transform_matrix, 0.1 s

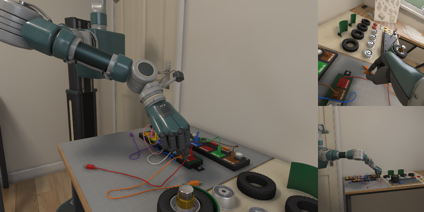R 622 -271 70, 15 23 -96, 85 -52 0, 0, tips 15 38 125, 16 58 126, 7 45 64, -10 41 57, -22 41 52. Base. Camera 810 -708 293, -50 84 -21, 86 52 3
matrix: 0.500 0.853 0.146 0.622 0.821 -0.521 0.233 -0.271 0.275 0.004 -0.961 0.070; gripper: 0.000; thumb: 0.015 0.038 0.125; index: 0.016 0.058 0.126; middle: 0.007 0.045 0.064; ring: -0.010 0.041 0.057; little: -0.022 0.041 0.052
base: 0.000 0.000 0.000

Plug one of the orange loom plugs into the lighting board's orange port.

matrix: 0.386 0.918 0.095 0.587 0.891 -0.397 0.218 -0.274 0.238 0.000 -0.971 0.086; thumb: 0.016 0.047 0.123; index: 0.018 0.048 0.123; middle: 0.007 0.045 0.065; ring: -0.011 0.042 0.057; little: -0.021 0.041 0.052
